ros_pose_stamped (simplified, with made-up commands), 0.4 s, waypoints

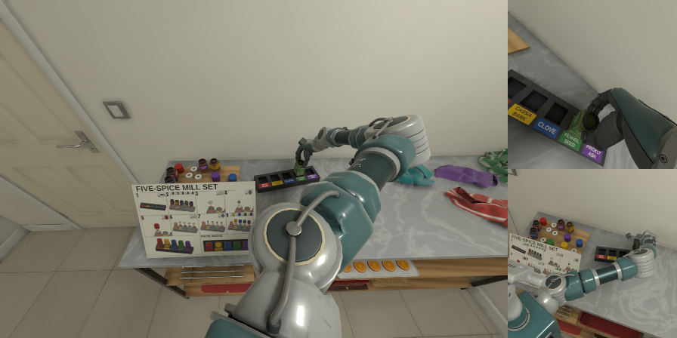R 68 -768 115, 3 16 -99, 56 -82 -12, 39, tips 15 19 124, 23 73 125, 7 73 125, -10 42 56, -22 42 51. Base. Head -70 45. Camera 77 -85 707, 24 -66 -71, -94 -34 0
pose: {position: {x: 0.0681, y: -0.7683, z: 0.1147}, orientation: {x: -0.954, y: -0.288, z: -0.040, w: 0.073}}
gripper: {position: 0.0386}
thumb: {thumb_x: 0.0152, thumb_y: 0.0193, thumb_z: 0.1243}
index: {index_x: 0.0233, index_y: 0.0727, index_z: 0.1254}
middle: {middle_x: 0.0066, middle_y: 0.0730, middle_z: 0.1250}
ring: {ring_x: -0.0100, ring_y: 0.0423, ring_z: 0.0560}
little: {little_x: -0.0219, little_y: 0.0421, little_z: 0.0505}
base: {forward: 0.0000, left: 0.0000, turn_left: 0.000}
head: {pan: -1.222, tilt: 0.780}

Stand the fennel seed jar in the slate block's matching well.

pose: {position: {x: 0.0711, y: -0.7694, z: 0.1155}, orientation: {x: -0.954, y: -0.288, z: -0.040, w: 0.073}}
gripper: {position: 0.0242}
thumb: {thumb_x: 0.0170, thumb_y: 0.0412, thumb_z: 0.1192}
index: {index_x: 0.0228, index_y: 0.0613, index_z: 0.1224}
middle: {middle_x: 0.0061, middle_y: 0.0626, middle_z: 0.1220}
ring: {ring_x: -0.0104, ring_y: 0.0418, ring_z: 0.0567}
little: {little_x: -0.0215, little_y: 0.0421, little_z: 0.0504}
base: {forward: -0.0001, left: 0.0000, turn_left: 0.000}
head: {pan: -1.221, tilt: 0.780}
